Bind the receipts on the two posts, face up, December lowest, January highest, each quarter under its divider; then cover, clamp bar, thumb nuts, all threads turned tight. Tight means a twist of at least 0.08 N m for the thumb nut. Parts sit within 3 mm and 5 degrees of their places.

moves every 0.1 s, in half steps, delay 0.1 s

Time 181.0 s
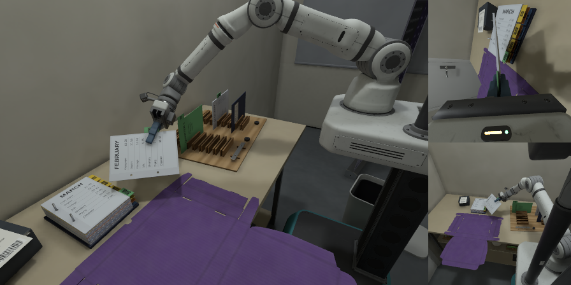C530 R449590403467557425493578562003e541498443

R436506449475530502500
R434508451475530502500
R434508448475530505500
R434506448473530506500
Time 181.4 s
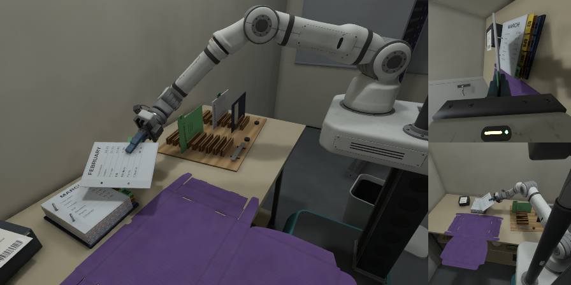C530 R435592392451543424505588547003e538508437

R433506449475530507500
R434508451475530507500
R436512452477530509500
R448528462477530509500
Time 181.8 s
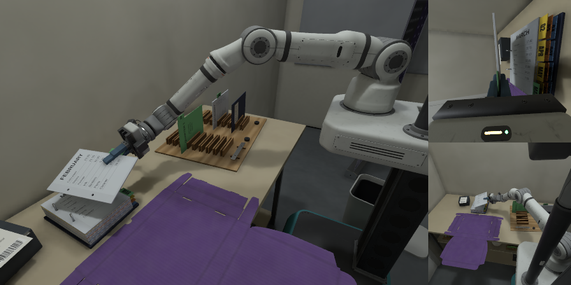C530 R421594381434528430509595529003e535521429

R461544474478528510500
R478550489484522510500
R489542498491516508500
R496526502
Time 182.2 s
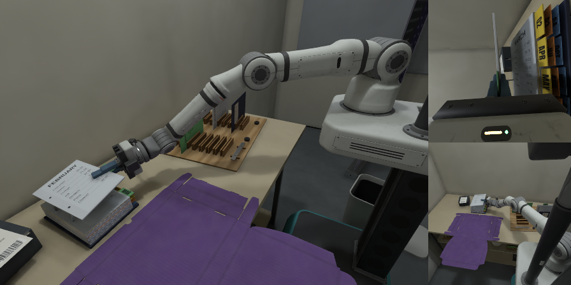C530 R414603376422515439507599514003e535538422

R499514502499504502500
hold
hold
hold
